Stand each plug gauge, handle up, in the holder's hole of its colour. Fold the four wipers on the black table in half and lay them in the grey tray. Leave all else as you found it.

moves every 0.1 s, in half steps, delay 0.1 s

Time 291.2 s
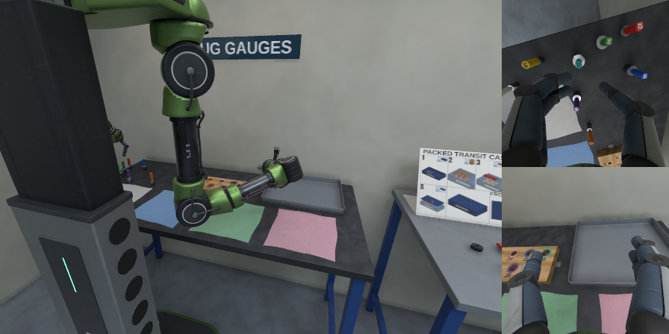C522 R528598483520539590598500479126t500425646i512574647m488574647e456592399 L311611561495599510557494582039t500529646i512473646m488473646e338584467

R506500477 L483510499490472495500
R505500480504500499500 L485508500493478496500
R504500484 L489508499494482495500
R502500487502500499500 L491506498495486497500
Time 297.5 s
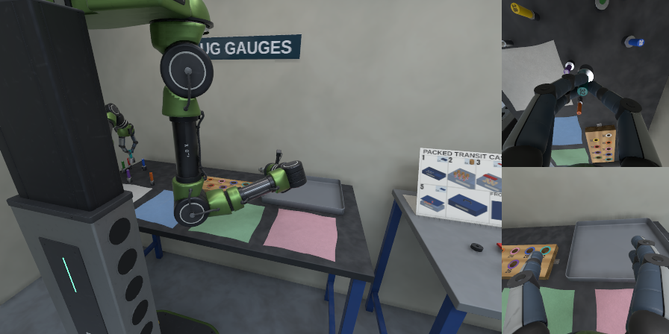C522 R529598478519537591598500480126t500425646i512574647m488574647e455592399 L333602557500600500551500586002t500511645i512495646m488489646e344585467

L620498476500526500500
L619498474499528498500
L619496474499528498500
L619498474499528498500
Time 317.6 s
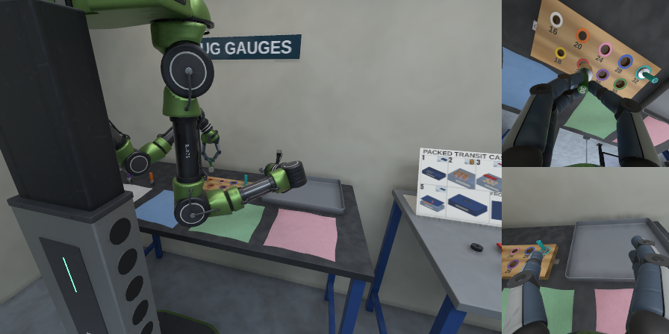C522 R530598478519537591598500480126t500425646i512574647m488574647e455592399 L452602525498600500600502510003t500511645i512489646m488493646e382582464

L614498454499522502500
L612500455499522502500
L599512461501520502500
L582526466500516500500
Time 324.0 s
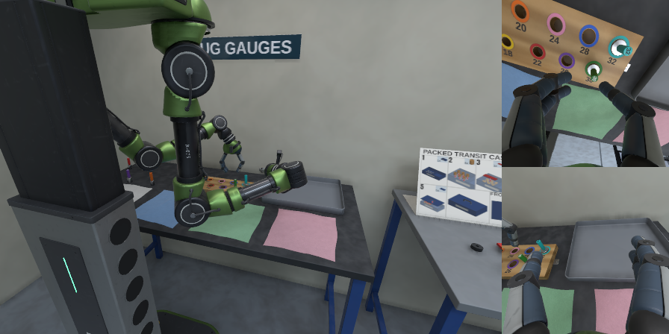C522 R530598478519537591598500480126t500425646i512574647m488574647e455592399 L475611517496600499600503494040t500529645i512472646m488471646e394577465

L379498558501476498500
L381500557501476498500
L381500557501476498500
L381498557501474498500
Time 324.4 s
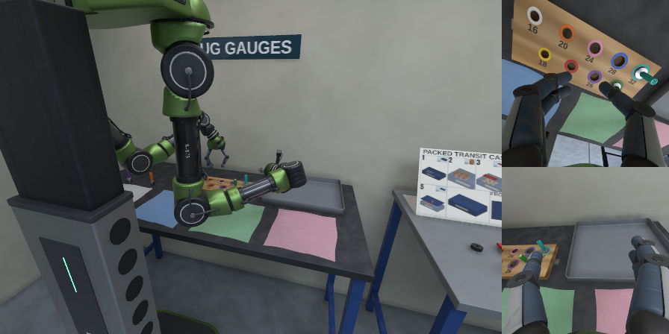C522 R530598478519537591598500480126t500425646i512574647m488574647e455592399 L454610527499600500600501509040t500529645i512472646m488471646e383582464

L381498557500474500500
L381500557500472500500
L382498559500472500500
L381500557501472502500
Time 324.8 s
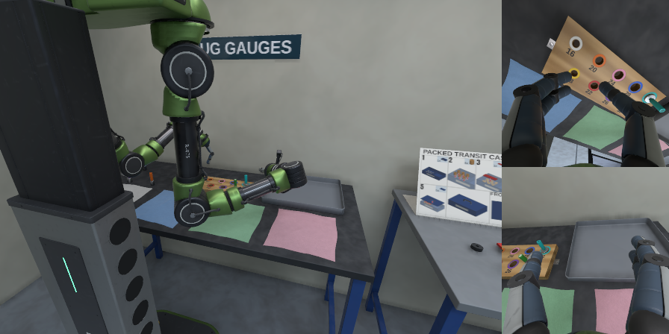C522 R530598478519537591598500480126t500425646i512574647m488574647e455592399 L433610538500600500597500525040t500529645i512472646m488471646e374584465

L381498557501472502500
L383498557501472502500
L383498557500472500500
L383498557500474500500
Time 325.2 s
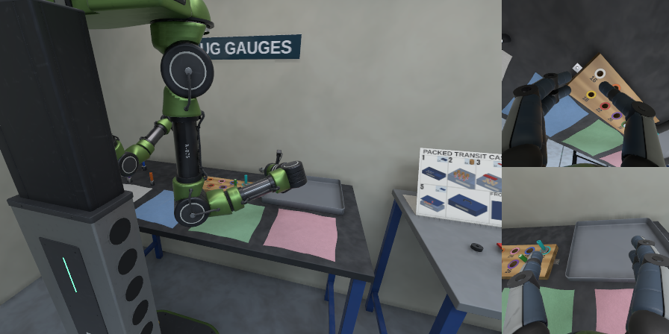C522 R530598478519537591598500480126t500425646i512574647m488574647e455592399 L412610549500600500591500541040t500529645i512472646m488471646e367585466

L382500559501474502500
L382500559502474501500
L381500557502474501500
L383498557501474502500
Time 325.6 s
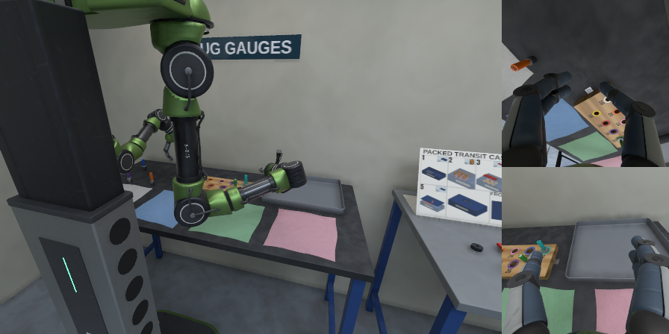C522 R530598478519537591598500480126t500425646i512574647m488574647e455592399 L391610560500600499583500556040t500529645i512472646m488471646e362584470

L383498557501474502500
L383498557500474500500
L383498557500474500500
L383498557500476500500
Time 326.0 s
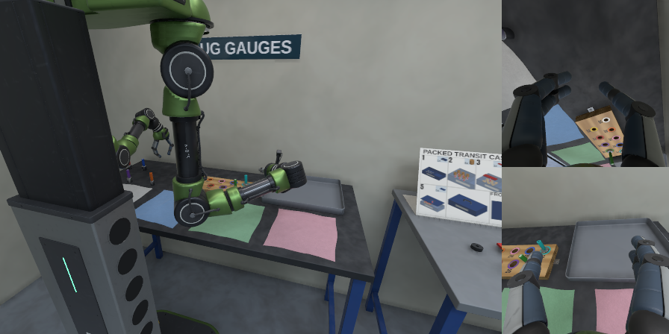C522 R530598478519537591598500480126t500425646i512574647m488574647e455592399 L371610570500600499573500568040t500529645i512472646m488471646e355581476

L383498557502478501500
L383498557502478501500
L384498559502478501500
L391506555501480502500
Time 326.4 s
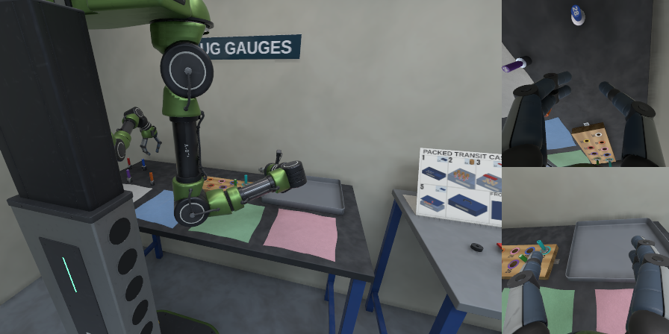C522 R529598478519537591598500480126t500425646i512574647m488574647e455592399 L350610581501600500562500578040t500529645i512472646m488471646e348576484

L403520547501482502500
L428540533501486502500
L459558518
L483564505
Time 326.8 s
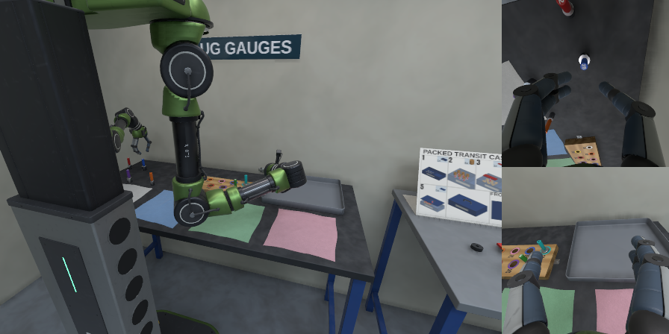C522 R529598479519537591598500480126t500425646i512574647m488574647e455592399 L332614590500600499553501585040t500529645i512472646m488471646e341570492

L498560499
L501548498
L501538498
L501524498
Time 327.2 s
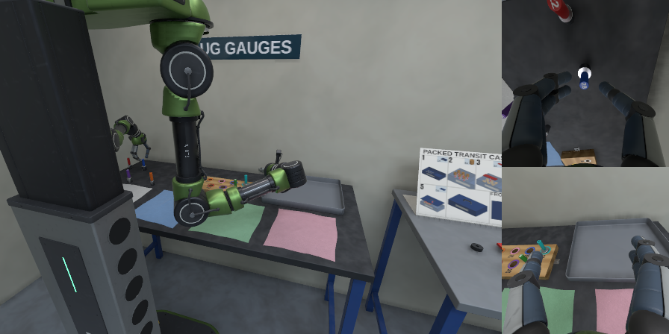C522 R529598478519537591598500480126t500425646i512574647m488574647e455592399 L330625591500600499552501586040t500529645i512472646m488471646e340569492

hold
L501502498
hold
hold
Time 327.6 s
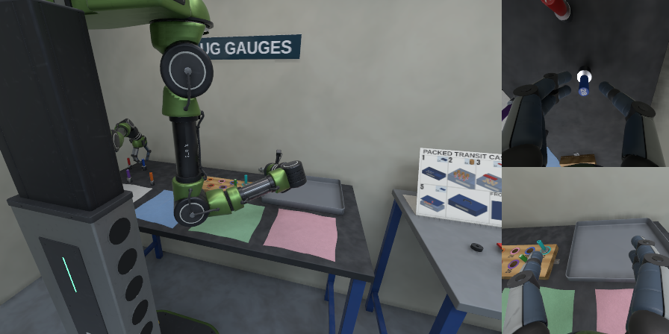C522 R529598478519537591598500480126t500425646i512574647m488574647e455592399 L330628591500600500552500586040t500529645i512472646m488471646e340570492

hold
hold
L501498498
L503498497
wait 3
Lt500496500i500504500m500504500
Lt500495500i500505500m500505500
